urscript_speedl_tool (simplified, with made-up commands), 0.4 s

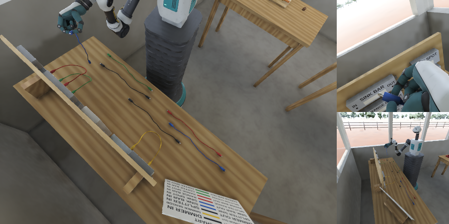R -373 579 595, 11 55 -83, -99 0 -13, 2, tips 18 34 106, 19 58 108, 7 45 63, -10 42 57, -22 42 51. Base. Camera 1009, 10 92 38, 99 -11 0

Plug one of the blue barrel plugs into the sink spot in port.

speedl(in_tool([-0.123, 0.026, 0.075, -0.18, -0.19, 0.20]), a=5)
rq_move(254)
set_thumb([0.000, 0.000, 0.000])
set_index([0.000, 0.000, 0.000])
set_middle([0.000, 0.000, 0.000])
set_ring([0.000, 0.000, 0.000])
set_little([0.000, 0.000, 0.000])
set_base([0.000, 0.000, 0.000])
